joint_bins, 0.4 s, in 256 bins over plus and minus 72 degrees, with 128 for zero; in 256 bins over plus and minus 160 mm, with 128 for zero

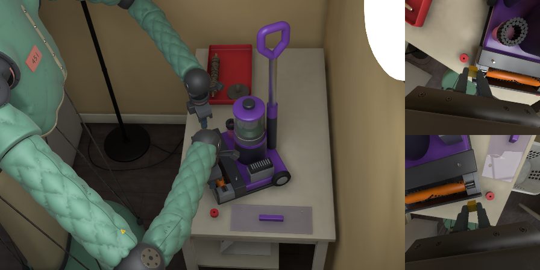R joints 56 39 -94 110 55 -76 57, 584 -96 109, 0 0 -100, 33 -94 0, 20. L joints 30 43 -64 115 45 -88 82, 555 161 107, 0 -1 -100, 34 -94 1, 20. Torso joints 864. Base. Camera 691 -1118 1652, -7 62 -78, 100 0 -8

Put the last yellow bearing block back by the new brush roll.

129 125 129 120 130 130 123 1 128 123 125 127 125 126 132 0 129 128 128 128
